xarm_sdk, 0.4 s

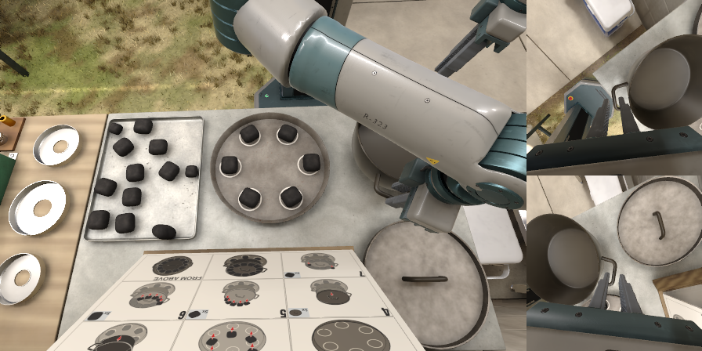R 700 42 953, -15 8 -99, 87 -47 -17, 22. L 409 206 952, 0 -14 -99, 88 -47 7, 22. Camera 824 -205 1426, -34 -2 -94, 2 100 -3
right.set_servo_cartesian([699.7, 42.2, 953.0, -170.1, 0.0, 61.7])
right.set_gripper_position(148)
left.set_servo_cartesian([409.0, 205.7, 952.3, 176.1, 7.1, 61.6])
left.set_gripper_position(145)

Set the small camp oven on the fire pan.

right.set_servo_cartesian([693.2, 46.2, 908.9, -170.1, 0.0, 61.7])
left.set_servo_cartesian([409.2, 199.5, 908.6, 176.1, 7.1, 61.5])
